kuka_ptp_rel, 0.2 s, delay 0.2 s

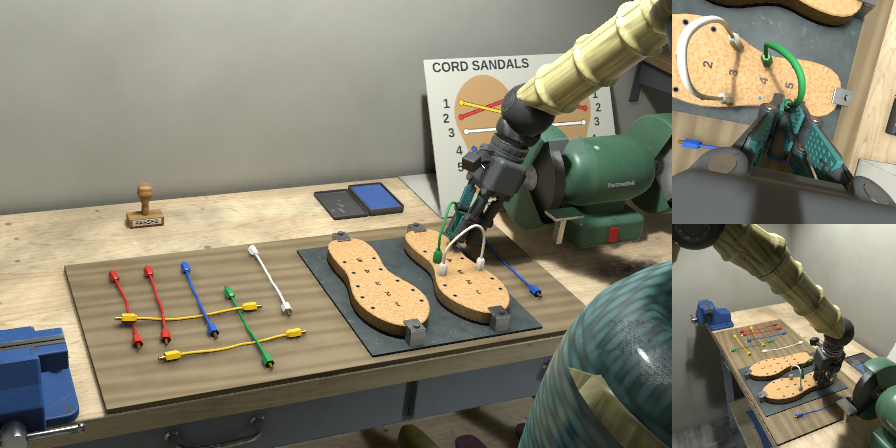R joints 141 32 -8 93 1 -43 82, 759 -487 920, 12 31 -94, 94 -34 1, 11. Torso joints 588. Camera -191 627 1652, 67 -58 -46, -62 -78 8

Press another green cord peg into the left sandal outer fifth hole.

PTP_REL {A1 -0.21, A2 0.06, A3 0.06, A4 -0.05, A5 0.03, A6 0.12, A7 -0.08}
GRIP(0.0)
